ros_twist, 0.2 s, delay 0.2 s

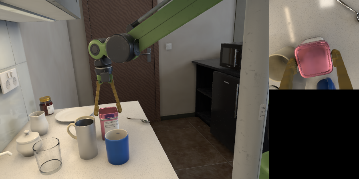R 424 501 114, 0 0 -100, 5 -100 0, 81. Camera -341 500 417, 95 -14 -28, -17 -98 -6

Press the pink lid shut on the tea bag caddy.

twist: {linear: {x: -0.002, y: -0.001, z: -0.037}, angular: {x: 0.00, y: 0.00, z: 0.00}}
gripper: {position: 0.062}
